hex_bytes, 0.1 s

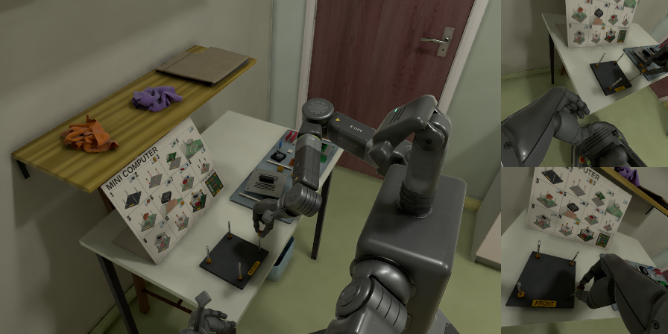R 29 877 764, -16 98 -7, -62 -4 78, 1, tips 15 35 125, 16 57 126, 7 45 65, -10 41 58, -22 41 52. L -59 895 488, 69 62 37, 68 -37 -63, 20, tips 15 -29 124, 21 -64 125, 4 -64 125, -12 -65 122, -27 -67 109. Base. Camera 990, 0 64 77, 100 0 0

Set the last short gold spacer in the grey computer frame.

8017F681C800800800FFF800800800800800800800800800800800800800800800800800800800800800CBE800800800800800800800800800800800800800800800800800800
